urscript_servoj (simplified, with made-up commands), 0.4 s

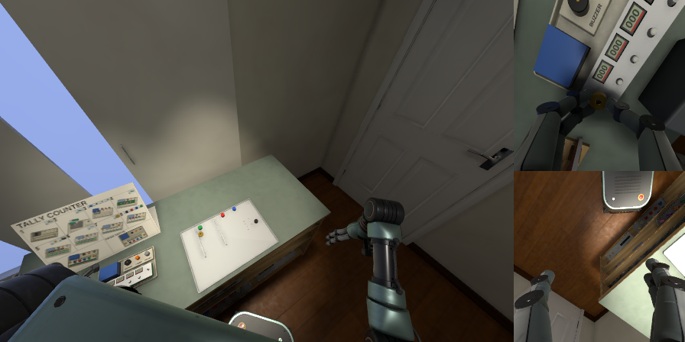R joints 10 5 106 5 -115 -89, 451 -258 1014, 0 0 -100, 0 100 0, 126, tips 0 -75 146, 12 74 147, -12 74 147. L joints -45 60 61 93 -37 24, 100 674 834, 0 0 -100, -38 -92 0, 15, tips 0 17 145, 12 -17 147, -12 -13 146. Torso joints 902. Base. Head 14 46. Camera 129 21 1665, 68 16 -72, 23 -97 0
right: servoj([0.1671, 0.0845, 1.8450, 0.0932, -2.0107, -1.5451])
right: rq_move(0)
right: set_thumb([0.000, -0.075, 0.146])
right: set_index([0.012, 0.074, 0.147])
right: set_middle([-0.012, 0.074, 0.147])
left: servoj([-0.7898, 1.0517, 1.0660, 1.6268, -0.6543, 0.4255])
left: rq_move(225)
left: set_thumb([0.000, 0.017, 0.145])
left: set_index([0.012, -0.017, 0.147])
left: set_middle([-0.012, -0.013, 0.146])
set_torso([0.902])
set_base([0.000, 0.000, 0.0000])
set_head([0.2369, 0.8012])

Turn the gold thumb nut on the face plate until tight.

right: servoj([0.1674, 0.0870, 1.8438, 0.0965, -2.0098, -1.5442])
left: servoj([-0.7870, 1.0512, 1.0659, 1.6256, -0.6566, -0.5279])
left: rq_move(255)
left: set_thumb([0.000, 0.005, 0.141])
left: set_index([0.012, -0.005, 0.143])
left: set_middle([-0.012, -0.003, 0.143])
set_base([0.000, 0.000, -0.0005])
